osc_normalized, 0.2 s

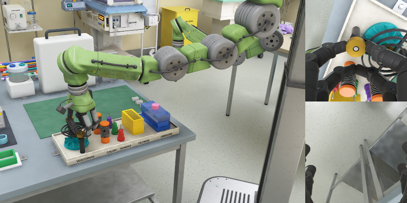R 443 -193 68, 0 0 -100, 1 100 0, 126, tips 18 -74 147, 18 74 147, -18 74 147, -18 -74 147. L 567 531 94, -3 -9 -100, 96 -29 0, 19, tips 19 17 146, 18 -18 146, -18 -4 141, -18 5 141. Base. Camera 67 1344 650, 28 -86 -43, -95 -32 3

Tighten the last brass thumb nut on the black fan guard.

[0.000, 0.000, 0.000, 0.000, 0.000, 0.000, -1.00, 0.000, 0.000, 0.000, 0.000, 0.000, 0.000, 0.000, 0.000, 0.000, 0.000, 0.000, 0.000, -0.007, 0.003, 0.001, 0.010, -0.009, -0.233, 0.94, 0.000, 0.000, 0.000, 0.000, 0.000, 0.000, 0.000, 0.000, 0.000, 0.000, 0.000, 0.000, 0.000, 0.000, 0.000]
